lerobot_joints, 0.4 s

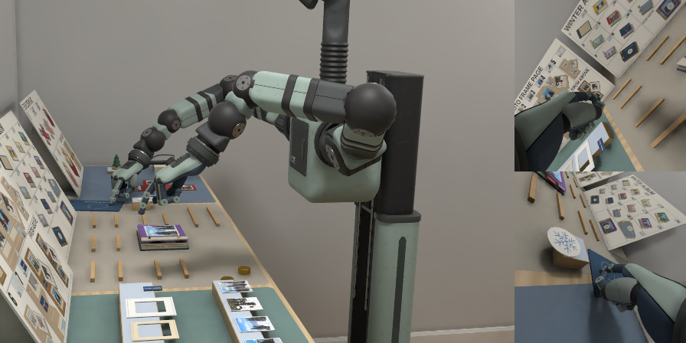R joints 124 65 36 100 19 -13 -89, 532 -300 1, 11 9 -99, 76 63 15, 0, tips 27 66 79, 25 93 102, 4 34 54, -8 31 49. L joints 154 68 43 120 65 2 -42, 468 331 134, 1 -1 -100, -100 0 -1, 0, tips 28 -68 79, 24 -94 101, 4 -33 58, -9 -31 54. Torso joints 607. Base. Camera 605 1604 469, -22 -96 -19, -97 22 3
{"right_j1.pos": 123.5, "right_j2.pos": 64.8, "right_j3.pos": 36.2, "right_j4.pos": 100.0, "right_j5.pos": 18.9, "right_j6.pos": -13.0, "right_j7.pos": -89.3, "right_grip.pos": 0, "right_thumb_x.pos": 27.4, "right_thumb_y.pos": 65.6, "right_thumb_z.pos": 79.5, "right_index_x.pos": 24.7, "right_index_y.pos": 92.8, "right_index_z.pos": 102.1, "right_middle_x.pos": 4.4, "right_middle_y.pos": 33.8, "right_middle_z.pos": 54.1, "right_ring_x.pos": -8.0, "right_ring_y.pos": 31.5, "right_ring_z.pos": 49.4, "left_j1.pos": 154.1, "left_j2.pos": 67.5, "left_j3.pos": 42.7, "left_j4.pos": 119.7, "left_j5.pos": 65.4, "left_j6.pos": 2.0, "left_j7.pos": -42.3, "left_grip.pos": 0, "left_thumb_x.pos": 28.2, "left_thumb_y.pos": -68.0, "left_thumb_z.pos": 78.8, "left_index_x.pos": 24.5, "left_index_y.pos": -94.1, "left_index_z.pos": 101.1, "left_middle_x.pos": 4.2, "left_middle_y.pos": -32.5, "left_middle_z.pos": 57.8, "left_ring_x.pos": -8.7, "left_ring_y.pos": -30.7, "left_ring_z.pos": 53.9, "t1.pos": 606.6, "forward.pos": 0.0, "left.pos": 0.0, "turn_left.pos": 0.0}

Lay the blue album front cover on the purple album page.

{"right_j1.pos": 125.1, "right_j2.pos": 63.9, "right_j3.pos": 35.6, "right_j4.pos": 99.6, "right_j5.pos": 21.8, "right_j6.pos": -13.9, "right_j7.pos": -88.8, "right_grip.pos": 0, "right_thumb_x.pos": 27.9, "right_thumb_y.pos": 65.2, "right_thumb_z.pos": 80.1, "right_index_x.pos": 22.8, "right_index_y.pos": 78.3, "right_index_z.pos": 105.0, "right_middle_x.pos": 4.4, "right_middle_y.pos": 33.8, "right_middle_z.pos": 54.0, "right_ring_x.pos": -8.2, "right_ring_y.pos": 31.4, "right_ring_z.pos": 48.7, "left_j1.pos": 152.1, "left_j2.pos": 64.8, "left_j3.pos": 43.4, "left_j4.pos": 119.9, "left_j5.pos": 62.9, "left_j6.pos": 1.7, "left_j7.pos": -41.1, "left_grip.pos": 0, "left_thumb_x.pos": 27.5, "left_thumb_y.pos": -66.2, "left_thumb_z.pos": 79.5, "left_index_x.pos": 24.3, "left_index_y.pos": -92.3, "left_index_z.pos": 101.8, "left_middle_x.pos": 4.2, "left_middle_y.pos": -33.7, "left_middle_z.pos": 53.5, "left_ring_x.pos": -8.7, "left_ring_y.pos": -31.7, "left_ring_z.pos": 49.7, "t1.pos": 606.3, "forward.pos": 0.0, "left.pos": 0.0, "turn_left.pos": 0.0}
